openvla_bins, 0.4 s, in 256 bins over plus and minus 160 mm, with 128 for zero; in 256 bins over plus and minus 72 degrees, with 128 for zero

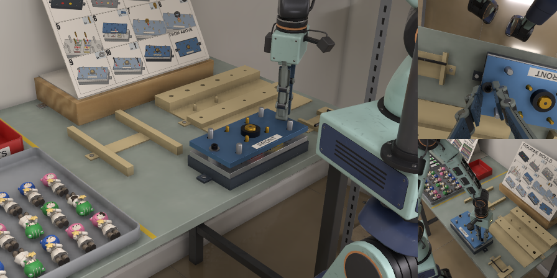R 166 -69 1280, -2 87 49, -33 45 -83, 22. Base. Camera 1436, 2 -88 -48

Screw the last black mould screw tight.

125 109 115 128 128 128 110 128 128 128
